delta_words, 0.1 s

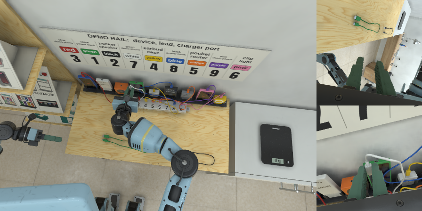R -136 915 367, 11 41 90, 99 -1 -12, 11. L -463 948 132, 86 51 -11, 50 -86 -6, 22. Base. Camera 1123, 0 95 30, 100 0 0

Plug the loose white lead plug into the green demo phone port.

R right 0 close 11 L right 0
